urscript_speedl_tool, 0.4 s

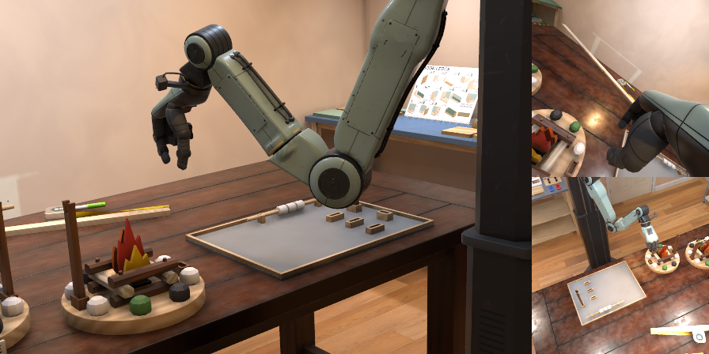R -204 324 1465, -2 100 1, -60 -2 80, 27, tips 20 24 148, 20 88 150, 8 52 90, -14 48 80. Base. Camera 1504, -1 25 97, 100 5 0

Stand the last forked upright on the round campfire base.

speedl(in_tool([-0.232, 0.037, 0.005, 0.00, 0.00, 0.00]), a=5)
rq_move(196)
set_thumb([0.000, 0.000, 0.000])
set_index([0.000, 0.000, 0.000])
set_middle([0.000, 0.000, 0.000])
set_ring([0.000, 0.000, 0.000])
set_base([0.000, 0.000, 0.000])
